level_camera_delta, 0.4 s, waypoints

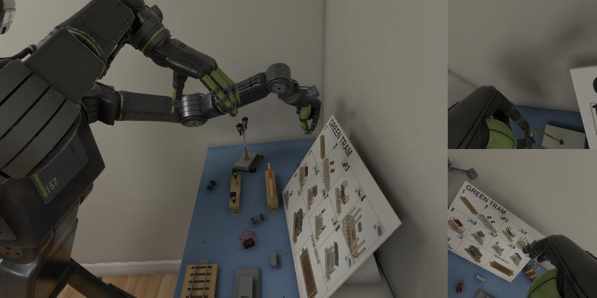R -70 212 544, 0 100 0, 99 0 -15, 96, tips 15 -12 123, 21 106 124, 4 106 125, -13 107 122, -28 104 102. L 209 450 860, 2 100 2, -80 3 -60, 3, tips 15 -33 125, 16 -58 126, 7 -44 66, -10 -41 59, -21 -40 53. Base. Camera 635, -7 49 87, 99 14 0

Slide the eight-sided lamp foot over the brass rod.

R499500501t500500500 L513509504501499499497t501494499i501506498m500500500r500500500l500500500 B500500500
